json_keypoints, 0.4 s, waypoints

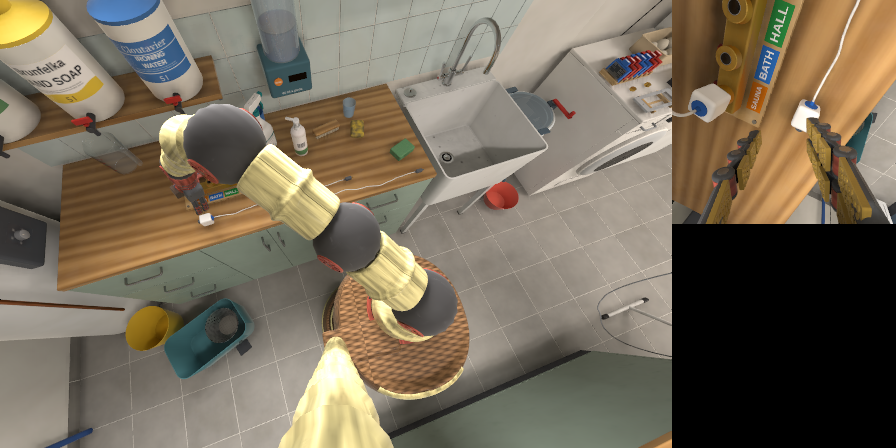R 535 602 131, 11 30 -95, -83 -49 -25, 54. Camera 33 189 977, 35 -8 -93, -20 -98 1
{"arm": {"points": [521.7, 566.1, 245.0, 565.9, 620.1, 140.6, 504.4, 583.9, 121.9]}}

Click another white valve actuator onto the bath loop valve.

{"arm": {"points": [526.0, 520.3, 199.1, 556.6, 593.9, 102.1, 484.8, 578.0, 95.5]}}
